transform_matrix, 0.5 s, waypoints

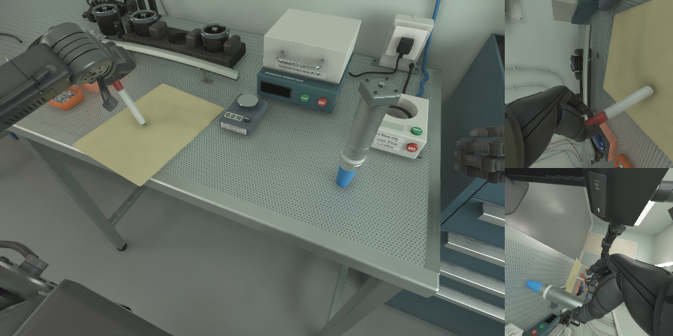R 438 -131 224, 56 61 -57, -74 67 -1, 62, tips 12 2 105, 18 77 106, 3 77 106, -10 78 102, -23 76 91. L 504 538 115, 14 70 -70, -98 20 0, 6, tips 13 -26 105, 13 -54 105, 6 -37 61, -9 -34 54, -18 -33 49. Camera 123 32 459, 59 26 -76, 41 -91 0
right matrix: -0.375 -0.742 0.557 0.438 -0.428 0.671 0.606 -0.131 -0.823 -0.011 -0.568 0.224; gripper: 0.062; thumb: 0.012 0.002 0.105; index: 0.018 0.077 0.106; middle: 0.003 0.077 0.106; ring: -0.010 0.078 0.102; little: -0.023 0.076 0.091
left matrix: -0.142 -0.979 0.144 0.504 -0.686 0.203 0.699 0.538 -0.713 0.000 -0.701 0.115; gripper: 0.006; thumb: 0.013 -0.026 0.105; index: 0.013 -0.054 0.105; middle: 0.006 -0.037 0.061; ring: -0.009 -0.034 0.054; little: -0.018 -0.033 0.049

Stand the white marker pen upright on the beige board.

right matrix: -0.374 -0.742 0.557 0.438 -0.427 0.671 0.606 -0.131 -0.823 -0.011 -0.568 0.225; middle: 0.004 0.078 0.106; little: -0.023 0.078 0.090
left matrix: -0.273 -0.923 0.271 0.500 -0.649 0.385 0.657 0.475 -0.710 0.004 -0.704 0.138; gripper: 0.002; thumb: 0.013 -0.029 0.104; index: 0.013 -0.052 0.105; middle: 0.006 -0.037 0.062; ring: -0.009 -0.034 0.055; little: -0.017 -0.033 0.049
